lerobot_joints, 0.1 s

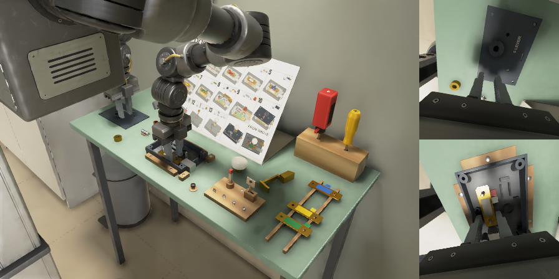R joints 66 -2 -116 88 -64 -24 -90, 364 -10 27, 0 0 -100, 100 1 0, 30. L joints 72 37 -120 105 -53 -23 64, 398 275 46, 0 0 -100, 100 0 0, 24. Torso joints 913. Base. Camera -173 -649 659, 60 56 -57, 68 -74 0
{"right_j1.pos": 65.7, "right_j2.pos": -1.9, "right_j3.pos": -115.8, "right_j4.pos": 88.4, "right_j5.pos": -64.3, "right_j6.pos": -23.6, "right_j7.pos": -90.0, "right_grip.pos": 28, "left_j1.pos": 72.3, "left_j2.pos": 36.8, "left_j3.pos": -120.3, "left_j4.pos": 104.8, "left_j5.pos": -53.0, "left_j6.pos": -23.4, "left_j7.pos": 64.2, "left_grip.pos": 21, "t1.pos": 912.9, "forward.pos": 0.0, "left.pos": 0.0, "turn_left.pos": 0.0}

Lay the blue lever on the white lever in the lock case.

{"right_j1.pos": 67.8, "right_j2.pos": -0.9, "right_j3.pos": -114.6, "right_j4.pos": 92.0, "right_j5.pos": -66.5, "right_j6.pos": -23.0, "right_j7.pos": -87.6, "right_grip.pos": 28, "left_j1.pos": 72.3, "left_j2.pos": 36.8, "left_j3.pos": -120.3, "left_j4.pos": 104.8, "left_j5.pos": -53.1, "left_j6.pos": -23.4, "left_j7.pos": 64.2, "left_grip.pos": 21, "t1.pos": 912.9, "forward.pos": -0.1, "left.pos": 0.0, "turn_left.pos": 0.0}
